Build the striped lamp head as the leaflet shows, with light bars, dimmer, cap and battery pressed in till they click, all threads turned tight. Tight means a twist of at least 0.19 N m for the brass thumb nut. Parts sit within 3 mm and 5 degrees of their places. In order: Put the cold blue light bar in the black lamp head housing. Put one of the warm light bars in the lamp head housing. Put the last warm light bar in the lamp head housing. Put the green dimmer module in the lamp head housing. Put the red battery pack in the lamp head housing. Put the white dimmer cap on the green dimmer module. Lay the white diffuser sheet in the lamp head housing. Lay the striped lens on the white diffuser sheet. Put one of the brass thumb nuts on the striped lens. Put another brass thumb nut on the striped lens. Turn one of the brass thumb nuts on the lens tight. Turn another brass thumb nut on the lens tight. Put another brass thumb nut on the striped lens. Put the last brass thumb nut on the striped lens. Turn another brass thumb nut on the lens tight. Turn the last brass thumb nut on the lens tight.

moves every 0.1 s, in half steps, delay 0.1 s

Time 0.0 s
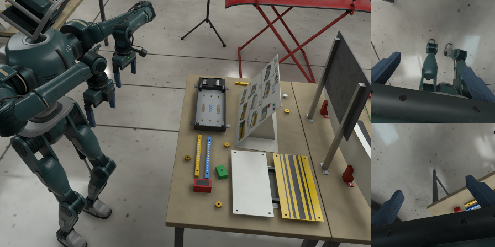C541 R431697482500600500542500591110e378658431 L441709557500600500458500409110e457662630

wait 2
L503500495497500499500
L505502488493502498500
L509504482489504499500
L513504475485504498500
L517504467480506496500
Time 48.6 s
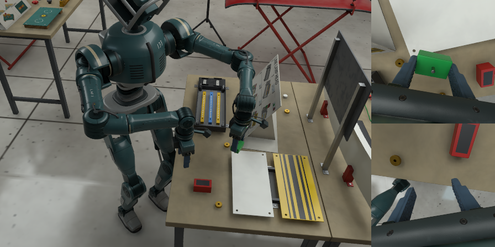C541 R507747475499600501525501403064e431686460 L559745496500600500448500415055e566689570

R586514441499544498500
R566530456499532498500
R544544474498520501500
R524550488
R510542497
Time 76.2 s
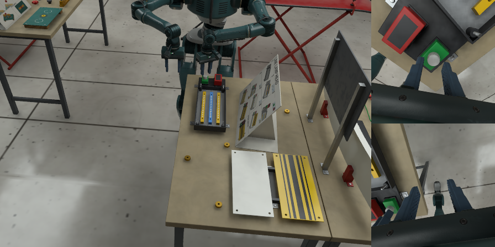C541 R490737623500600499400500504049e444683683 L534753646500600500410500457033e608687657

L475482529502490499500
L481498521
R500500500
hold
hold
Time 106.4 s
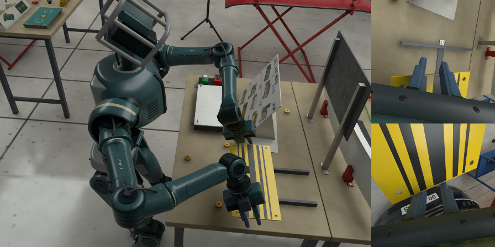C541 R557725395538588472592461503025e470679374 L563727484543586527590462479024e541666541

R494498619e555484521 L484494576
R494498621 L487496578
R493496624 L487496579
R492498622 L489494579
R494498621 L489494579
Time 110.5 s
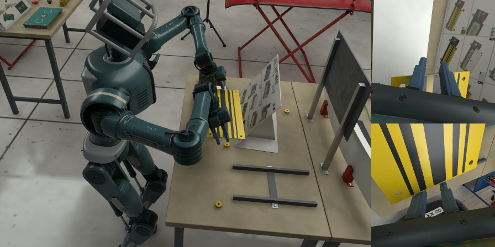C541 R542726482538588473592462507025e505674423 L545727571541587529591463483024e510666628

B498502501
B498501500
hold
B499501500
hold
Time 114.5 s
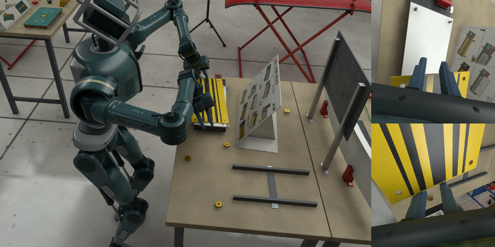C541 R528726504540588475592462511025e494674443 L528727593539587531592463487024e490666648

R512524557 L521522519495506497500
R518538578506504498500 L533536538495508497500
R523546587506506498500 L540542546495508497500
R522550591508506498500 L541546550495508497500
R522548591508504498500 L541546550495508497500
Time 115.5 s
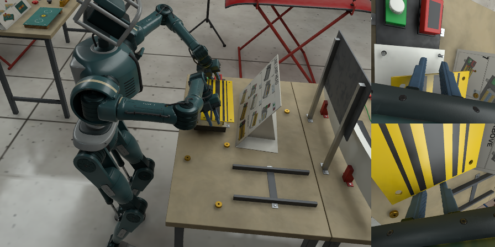C541 R540748533539588472592460503025e504687474 L546749622543586527590461479024e476678661

R499502530 L504500486
R496496522506500498500
hold
R498496521
R496496522 L495496478
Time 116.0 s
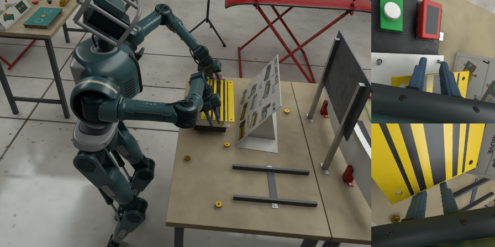C541 R540749535539588472591460503025e504688477 L547750624544585527589461478024e475678661

R487498531 L486496488
R474500544 L475500500
R466504553 L467504508
R464508553 L465510509495502497500
R476518543508498498500 L476520497
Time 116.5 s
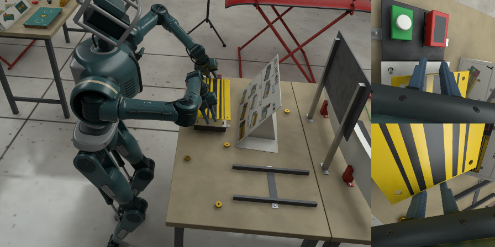C541 R535751540540588472591460503025e504689481 L542751629544585527589461478024e469680664

R487526531 L487528485
R493526523 L495526478
R496520522 L497520478
R496516522506500498500 L499516477
R496514522 L499514475
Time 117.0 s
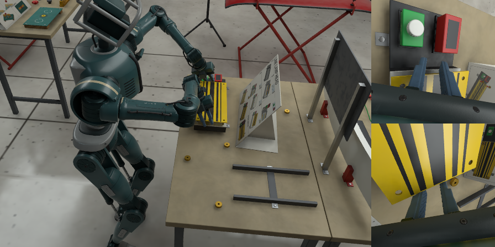C541 R533757542540587473591459503025e504693484 L540758631545585528589460478024e467682666

R496508520 L499508475
hold
hold
hold
R498504521 L499506477
R498514520 L497514478
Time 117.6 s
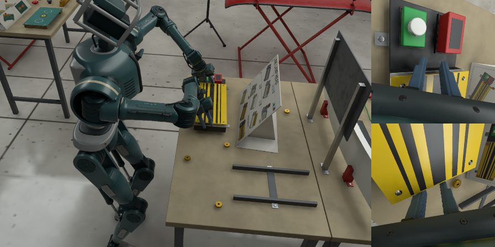C541 R533759542541587473591459503025e503694484 L540760631545585528589460478024e468682665

R500512513 L498510486
R503502503 L499502496
R501496497 L499496503
R502492493 L500490506
R500476492 L502474506
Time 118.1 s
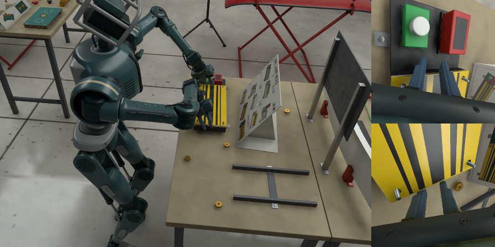C541 R533762542541588475591458503024e503695483 L540762631545585526589460478024e467683665

R501454491500500500526 L500456500498498501526
R502434480501494502500 L500438487498492501500e499482498
R504430461504488505500 L504430472497482503500e520474491
R510456424506476511500 L507454435494462508500
R513490393507464515500 L509486403490440514500
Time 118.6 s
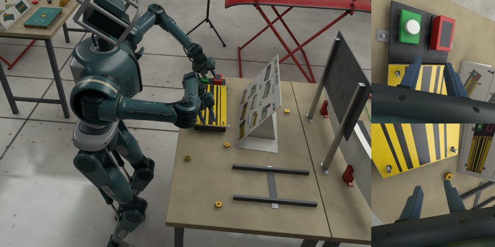C541 R534749537541589478591460506042e504688475 L540749629543586527590460485044e467679666

R515504380507458517500 L513502383488432514500
R513508381505458517500 L513506381485430511500
R509508382503458518500 L511508381483430507500
R508508380502456518500 L510508379483430505500e581508403
R510508377502456518500 L512506377482432503500e565506406
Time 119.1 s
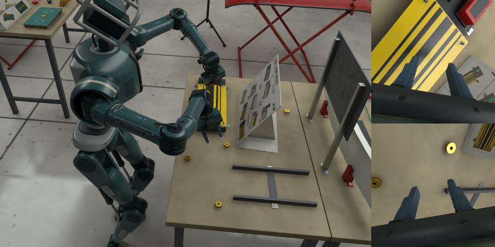C541 R537748507531595496589472537050e493685439 L543749600515593533585471544050e497677643

R510508377500458519500 L514506378482432502500
R510506377497458518500 L517506379481432500500
R510502377497458518500 L518504377482430495500
R507508376495456518500 L518506377483430493500
R508508378493456517500e478494482 L520506376482432491500
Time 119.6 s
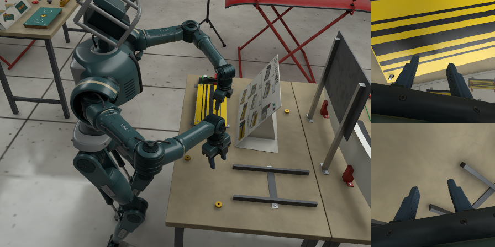C541 R539750474514599505571486569050e476685420 L547750566496598520540483590050e511681618

R508510380493458517500e486496490 L520506378484432488500
R507516389492460515500e492500494 L521506380486432488500
R504536421495472510500 L521512386489432487500
R505550455495486506500 L522516397491436486500
R503554482 L515534428494458489500
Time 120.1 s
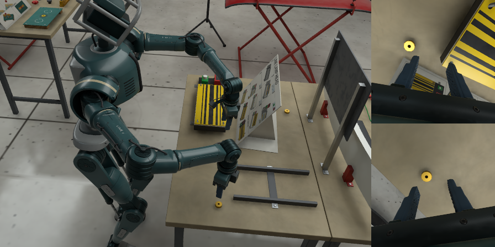C541 R541755444499600502544498590050e472685417 L551752534498600505476495597050e514685595

R501548496 L509552463496480493500
R501528502 L507556487499494496500
L504546499
R500500500 L500526500
hold
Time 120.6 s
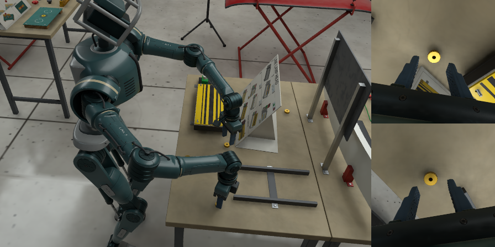C541 R541764442497600501542500591050e473689418 L554764523502600502457499590050e513692584

hold
L501500502
R498502501500498500500 L501502502
R492516502499498496500 L501514502499500503500
R486528502498498494500 L499528503497502505500
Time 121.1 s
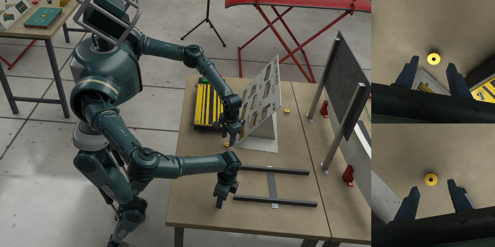C541 R541765442498600501541500591050e473689418 L554765523502600502457500590050e513692584

R490534501 L499532503497502503500
R496530501 L501528502
R498518501 L501518502
hold
hold
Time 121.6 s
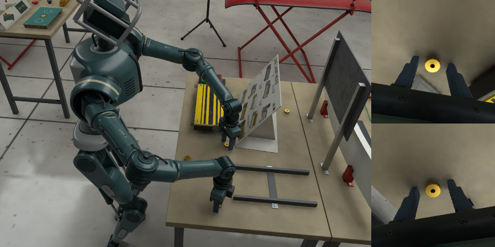C541 R539772442500600500540500591050e472692417 L554772524500600500458500591050e512696584

R500500500500498500460 L500498500500500500460
R500500500500498500460 L500500500500500500460
R500500500500500500460 L500500500500500500460
R500500500500500500460 L500500500500500500460
R500500500500500500467
hold
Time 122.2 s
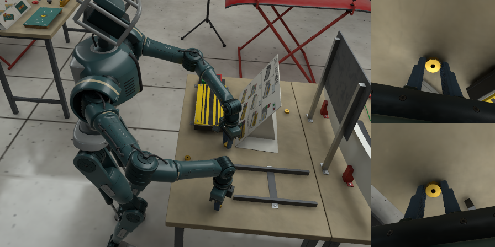C541 R539772442500600500540500592025e472692417 L553772524500600500458500591026e513696584

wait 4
L499500498
hold
hold
hold
R500476500 L500476500
